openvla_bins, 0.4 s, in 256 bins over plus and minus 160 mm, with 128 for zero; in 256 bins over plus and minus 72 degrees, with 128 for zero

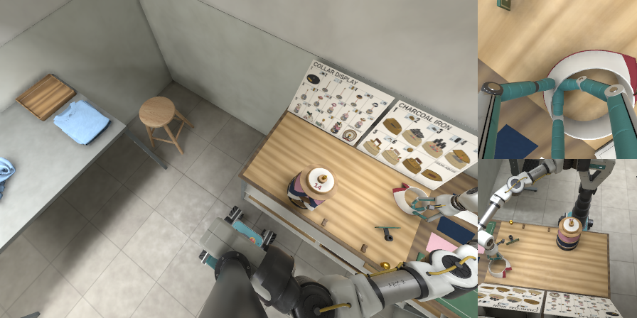R 837 243 960, 1 37 93, 36 -87 34, 1, tips 0 -10 199, 5 4 199, -3 3 200. Base. Camera 1037, -1 -36 -93

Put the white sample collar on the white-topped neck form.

127 120 108 128 127 127 15 128 128 128 128 128 128 128 128 128 128 128 128
